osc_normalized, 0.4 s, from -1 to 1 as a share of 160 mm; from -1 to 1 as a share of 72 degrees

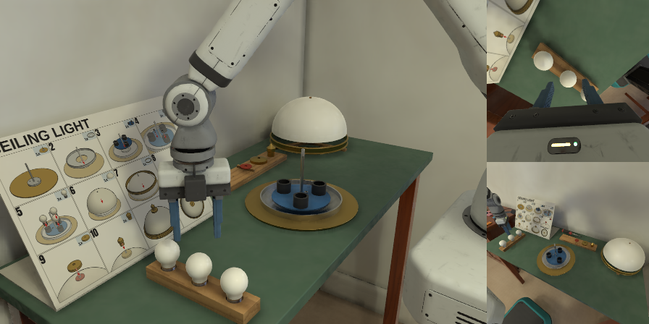R 473 305 119, 1 0 -100, -66 -75 0, 55. Base. Camera -10 744 497, 61 -70 -37, -76 -65 -1

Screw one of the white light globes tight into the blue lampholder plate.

[-0.050, 0.043, -0.090, 0.007, 0.000, 0.009, -0.06, 0.000, 0.000, 0.000]
